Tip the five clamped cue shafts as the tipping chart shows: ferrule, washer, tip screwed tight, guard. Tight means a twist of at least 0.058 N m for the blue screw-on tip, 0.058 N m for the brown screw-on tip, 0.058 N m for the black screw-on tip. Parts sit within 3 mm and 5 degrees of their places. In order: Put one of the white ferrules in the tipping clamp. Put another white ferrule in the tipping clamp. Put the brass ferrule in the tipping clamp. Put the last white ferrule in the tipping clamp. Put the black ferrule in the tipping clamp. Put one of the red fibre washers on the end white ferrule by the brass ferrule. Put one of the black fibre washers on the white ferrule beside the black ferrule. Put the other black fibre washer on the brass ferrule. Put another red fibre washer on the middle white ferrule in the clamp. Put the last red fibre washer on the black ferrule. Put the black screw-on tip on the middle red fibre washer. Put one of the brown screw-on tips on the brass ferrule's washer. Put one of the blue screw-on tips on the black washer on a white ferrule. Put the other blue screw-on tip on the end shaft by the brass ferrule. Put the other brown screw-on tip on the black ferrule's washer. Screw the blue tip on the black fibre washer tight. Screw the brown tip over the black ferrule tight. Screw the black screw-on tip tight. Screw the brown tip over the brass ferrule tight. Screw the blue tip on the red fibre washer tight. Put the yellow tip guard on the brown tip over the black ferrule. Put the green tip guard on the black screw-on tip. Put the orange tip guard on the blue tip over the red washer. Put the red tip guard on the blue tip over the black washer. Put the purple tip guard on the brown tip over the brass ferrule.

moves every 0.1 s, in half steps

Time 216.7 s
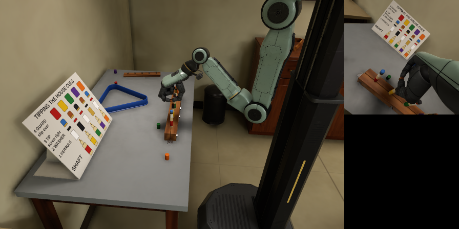C534 R500661511495600499400495497001t522541628i525568630m508554576r486552567e594652480

R515518523
R507514510
R504508505501500498500
hold
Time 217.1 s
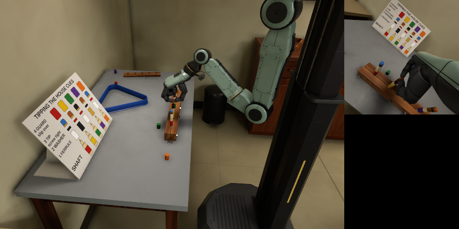C534 R503664515496600499400496496001t522541628i525568630m508554576r486552567e596652479

hold
hold
hold
R498500499
hold
R500500500
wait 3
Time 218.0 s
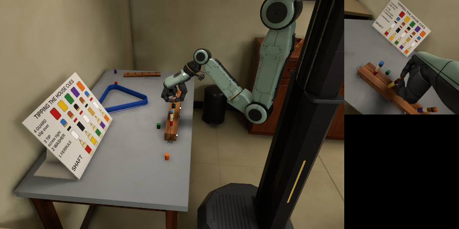C534 R503664515496600500400496496001t522541628i525568630m508554576r486552567e595652479

R497502500
R497506500t502505499
R497508500
R500508500
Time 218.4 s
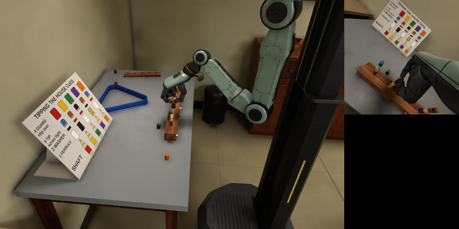C534 R502665515496600500400496496001t523541629i525568630m508554576r486552567e596652479

R500506500
R500506500
R500506500
hold
hold
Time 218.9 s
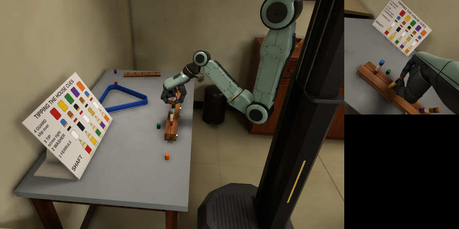C534 R502666515496600500400496496001t524541629i525568630m508554576r486552567e596652479

R500504500t500502499i500498499
R500506500t500499500i500499500
Ri500501500
Rt500499500
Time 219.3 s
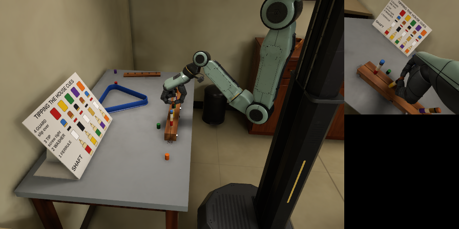C534 R502667515496600500400496496003t523539629i524569631m508554576r486552567e596652479

Rt500499500i500501500
Rt500499500i500501500
Rt500495500i499506500m500500501r500500501
R500496500t500491501i499512500m500499506r500498505
R500484500t500492500i499511500m500498509r500498506
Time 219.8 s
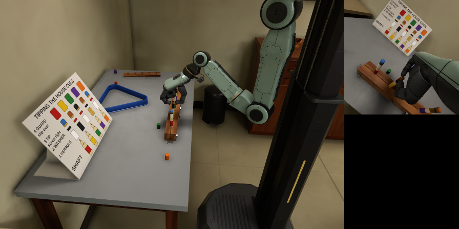C534 R502667515496600500400496496011t523534629i524575631m508554578r487552569e596652479

R500470500t499497500i499506500m500498509r500499506
R500464500m500500507r500499506
R500466500m500500505r500499506
R500468500r500498505
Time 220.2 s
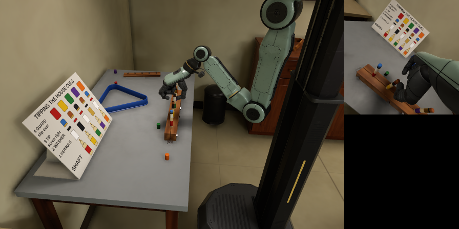C534 R502661515496600500400496496016t522531629i523581631m508552587r487550576e593652481

R500468500
R500480500
hold
hold
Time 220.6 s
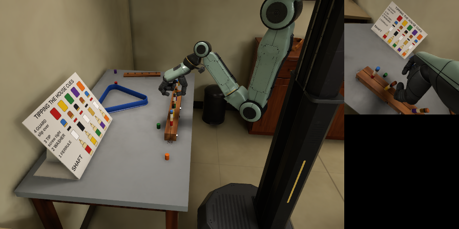C534 R502656515496600500400496496016t522531629i523581631m508552589r487548580e590652483

hold
Rt500499501i500501502m499500501
Rt501494509i500510512m499502514
Rt501480518i502526519m498514538
Rt501465518i503537515m499549555
Rt499469510i506530505m501563544
